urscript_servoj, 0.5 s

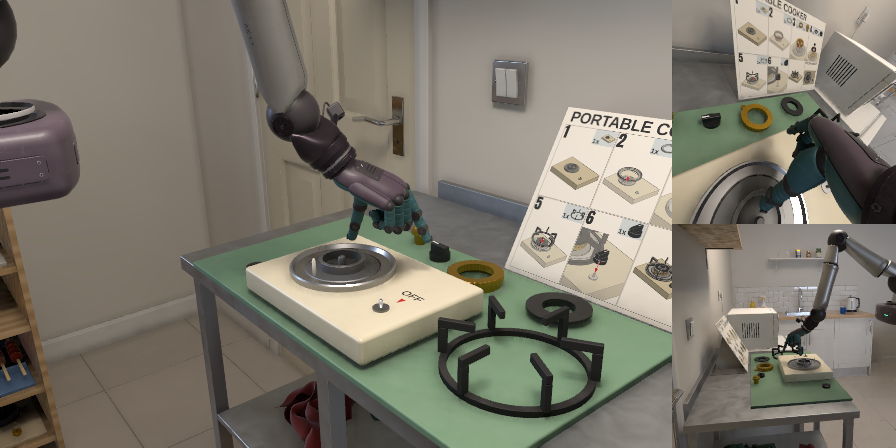R joints 6 57 7 108 47 -32 -5, 575 -48 978, 17 12 -98, 70 -71 4, 72, tips 15 -13 123, 15 106 124, 6 44 74, -10 40 66, -22 39 60. Torso joints 905. Base. Camera 81 -839 1337, 43 84 -34, 88 -47 -5
servoj([0.1116, 0.9984, 0.1226, 1.8767, 0.8179, -0.5579, -0.0937])
rq_move(63)
set_thumb([0.015, -0.013, 0.123])
set_index([0.015, 0.106, 0.124])
set_middle([0.006, 0.044, 0.074])
set_ring([-0.010, 0.040, 0.066])
set_little([-0.022, 0.039, 0.060])
set_torso([0.905])
set_base([0.000, 0.000, 0.0000])

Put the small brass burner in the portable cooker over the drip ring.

servoj([0.0526, 1.0469, 0.1767, 1.7428, 0.9333, -0.5664, -0.0336])
rq_move(133)
set_thumb([0.015, 0.003, 0.124])
set_index([0.015, 0.083, 0.126])
set_ring([-0.010, 0.040, 0.065])
set_little([-0.021, 0.039, 0.060])
